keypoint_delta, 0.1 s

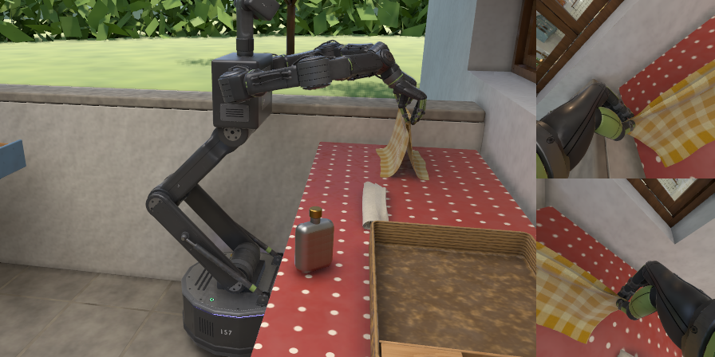R 482 367 1624, 7 100 -2, 98 -7 -18, 0, tips 15 30 123, 21 44 123, 5 46 125, -12 47 122, -27 49 109. L 531 369 1911, 6 100 -1, -98 6 18, 1, tips 16 -30 124, 21 -45 124, 3 -46 125, -12 -47 122, -28 -49 109. Base. Camera 565, 0 33 94, 100 -1 0

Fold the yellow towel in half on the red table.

R503451500508500499499500500t501512497i499494497m500497498r500500500l500500500 L502451500509500497500500499t501487497i499507498m501504498r500499500l500499500 B500500500
